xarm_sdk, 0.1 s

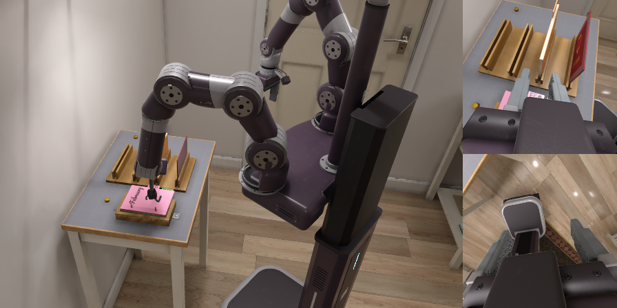R 350 -220 217, 0 0 -100, 0 -100 0, 94. L 449 246 137, 57 -56 -60, -75 -65 -12, 33. Base. Camera -404 932 1018, 49 -63 -61, -76 -65 5
right.set_servo_cartesian([350.0, -219.9, 217.3, -179.9, 0.1, 0.0])
right.set_gripper_position(850)
left.set_servo_cartesian([449.3, 246.1, 137.4, -168.9, -52.3, -58.3])
left.set_gripper_position(299)
base.move(0.0, 0.0, 0.0)

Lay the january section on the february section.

right.set_servo_cartesian([349.8, -219.9, 217.4, -179.9, 0.0, 0.0])
left.set_servo_cartesian([453.9, 245.2, 137.6, -174.2, -57.0, -58.4])
base.move(0.0, -0.1, 0.0)
